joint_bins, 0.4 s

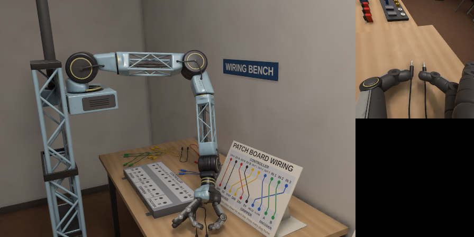R joints 14 88 -26 96 -60 23 -114, 381 -503 35, -43 -60 -67, -88 45 15, 16, tips 0 -21 158, 30 122 159, 0 18 160, -30 122 159. Torso joints 823. Base. Camera -149 -1488 765, 39 89 -24, 91 -41 -5

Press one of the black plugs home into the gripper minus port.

127 129 126 128 127 126 130 27 128 128 128 128 128 128 128 128 128 128 128 128 128 128 128 128
